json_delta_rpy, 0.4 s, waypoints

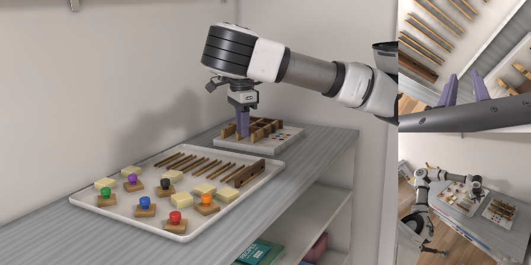R 653 -130 91, 0 -1 -100, 71 -70 1, 27. Base. Camera 168 886 435, 50 -81 -29, -86 -51 -6

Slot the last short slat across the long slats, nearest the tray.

{"arm": {"position": {"x": -45.3, "y": 89.1, "z": -3.2}, "rotation": {"roll": 0.4, "pitch": 0.0, "yaw": 25.6}}, "base": {"forward": -0.1, "left": 0.0, "turn_left": 0.0}}
